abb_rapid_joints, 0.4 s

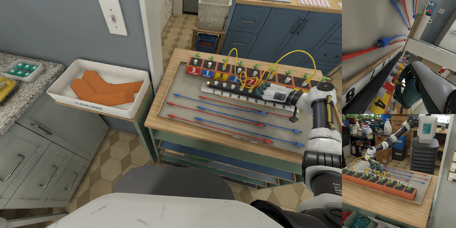R joints 31 41 57 104 -68 -158, 602 -430 78, 93 9 -35, -11 99 -4, 2, tips 18 34 107, 18 57 107, 7 45 62, -10 43 56, -22 42 51. Torso joints 384. Base. Head 3 57. Camera 69 -1 631, 53 3 -85, 6 -100 0
MoveAbsJ [30.7,41.1,56.9,103.8,-68.0,-158.0], vmax, fine, tool0;
g_MoveTo 1.6;
Set_thumb [17.8,34.3,106.9];
Set_index [18.5,56.9,107.5];
Set_middle [6.6,44.9,62.1];
Set_ring [-9.9,43.4,56.1];
Set_little [-22.4,41.7,51.1];
Set_torso [383.6];
Set_base [0.0,0.0,0.0];
Set_head [3.3,56.9];

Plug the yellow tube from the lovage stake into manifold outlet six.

MoveAbsJ [30.5,40.6,55.4,104.0,-68.2,-159.5], vmax, fine, tool0;
g_MoveTo 0.0;
Set_thumb [21.4,55.8,93.4];
Set_index [23.7,37.0,92.6];
Set_middle [6.6,45.6,61.4];
Set_ring [-10.1,43.3,55.4];
Set_little [-22.1,41.7,51.1];
